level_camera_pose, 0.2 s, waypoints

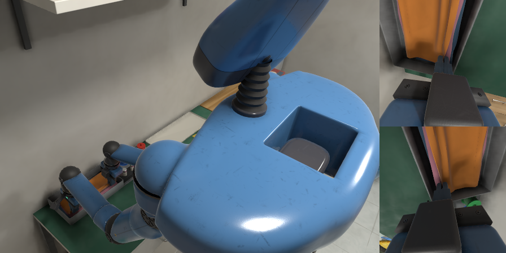R -292 1070 959, -11 99 9, -78 -15 60, 2. L -415 1070 800, -12 99 9, 78 15 -61, 3. Base. Camera 1113, 4 60 80, 100 -7 0
R427768490489599509422485560002 L396767450488599509578515439003 B500500500

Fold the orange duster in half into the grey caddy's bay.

R427768489489599509422486561000 L396768450489599509578514439006
